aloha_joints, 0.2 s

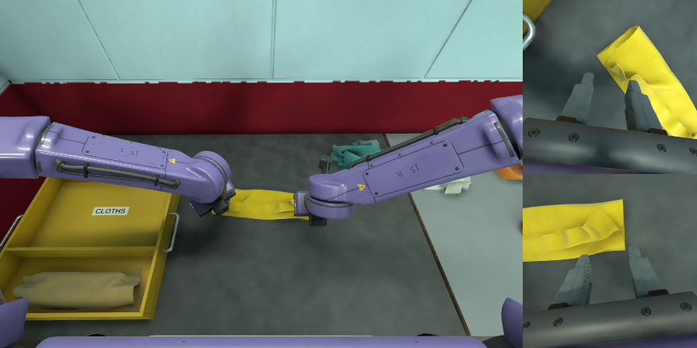R joints 132 27 38 134 60 55 90, 407 -120 82, 34 0 -94, 0 -100 0, 47. L joints 114 35 55 125 -79 -78 -31, 421 117 78, 24 8 -97, 59 -81 8, 41. Torso joints 732. Base. Head 0 54. Camera 123 0 638, 58 0 -81, 0 -100 0
[1.984, 0.613, 0.960, 2.188, -1.376, -1.361, -0.550, 0.44, 2.299, 0.463, 0.669, 2.335, 1.047, 0.958, 1.571, 0.50, 0.732, 0.000, 0.000, 0.000, 0.000, 0.951]

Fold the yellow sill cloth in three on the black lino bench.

[1.974, 0.598, 0.965, 2.126, -1.289, -1.358, -0.407, 0.41, 2.296, 0.462, 0.667, 2.334, 1.043, 0.957, 1.573, 0.50, 0.733, 0.000, 0.000, 0.000, -0.003, 0.949]
